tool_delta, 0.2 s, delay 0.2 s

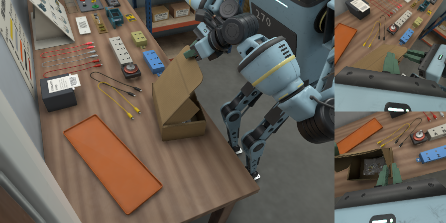R 87 550 794, -67 71 -23, -31 2 95, 12. L 78 475 699, -56 69 46, 64 0 77, 0. Base. Camera 729, 1 73 68, 100 -2 0

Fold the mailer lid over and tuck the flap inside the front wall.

R518540560530500489500 L490507503500500500501 B500500500
